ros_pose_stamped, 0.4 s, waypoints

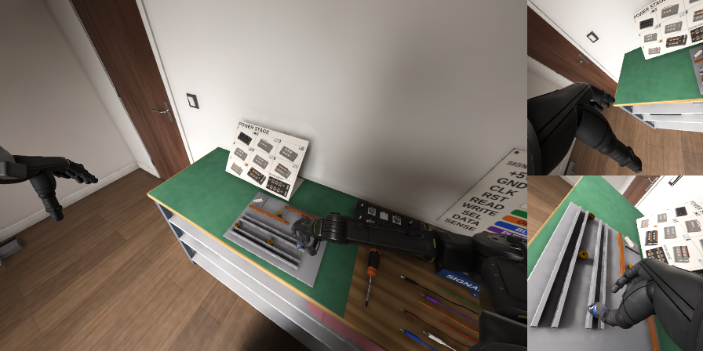R 456 -185 66, 0 0 -100, 89 46 0, 18, tips 12 18 104, 13 60 106, 5 37 62, -8 34 55, -18 32 50. L 425 331 403, 0 0 -100, -100 0 0, 81, tips 13 10 103, 18 -89 104, 3 -90 105, -11 -90 102, -24 -88 86. Base. Camera 137 -11 664, 75 -10 -65, -13 -99 0
right_pose: {position: {x: 0.4565, y: -0.1851, z: 0.0664}, orientation: {x: 0.519, y: 0.855, z: 0.000, w: 0.001}}
right_gripper: {position: 0.0176}
right_thumb: {thumb_x: 0.0124, thumb_y: 0.0183, thumb_z: 0.1044}
right_index: {index_x: 0.0129, index_y: 0.0603, index_z: 0.1056}
right_middle: {middle_x: 0.0053, middle_y: 0.0366, middle_z: 0.0619}
right_ring: {ring_x: -0.0083, ring_y: 0.0343, ring_z: 0.0550}
right_little: {little_x: -0.0179, little_y: 0.0323, little_z: 0.0496}
left_pose: {position: {x: 0.4245, y: 0.3313, z: 0.4033}, orientation: {x: 0.707, y: -0.707, z: -0.001, w: 0.001}}
left_gripper: {position: 0.0806}
left_thumb: {thumb_x: 0.0126, thumb_y: 0.0104, thumb_z: 0.1033}
left_index: {index_x: 0.0177, index_y: -0.0890, index_z: 0.1043}
left_middle: {middle_x: 0.0033, middle_y: -0.0895, middle_z: 0.1053}
left_ring: {ring_x: -0.0105, ring_y: -0.0901, ring_z: 0.1021}
left_little: {little_x: -0.0237, little_y: -0.0879, little_z: 0.0857}
base: {forward: 0.0000, left: 0.0000, turn_left: 0.000}

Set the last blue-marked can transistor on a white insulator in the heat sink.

right_pose: {position: {x: 0.4567, y: -0.1911, z: 0.0589}, orientation: {x: 0.515, y: 0.857, z: -0.004, w: 0.002}}
right_gripper: {position: 0.0175}
right_thumb: {thumb_x: 0.0126, thumb_y: 0.0190, thumb_z: 0.1045}
right_index: {index_x: 0.0128, index_y: 0.0601, index_z: 0.1055}
right_middle: {middle_x: 0.0053, middle_y: 0.0366, middle_z: 0.0620}
right_ring: {ring_x: -0.0083, ring_y: 0.0343, ring_z: 0.0551}
right_little: {little_x: -0.0175, little_y: 0.0323, little_z: 0.0492}
left_pose: {position: {x: 0.4248, y: 0.3316, z: 0.4031}, orientation: {x: 0.707, y: -0.707, z: -0.001, w: 0.000}}
base: {forward: 0.0001, left: 0.0001, turn_left: 0.000}
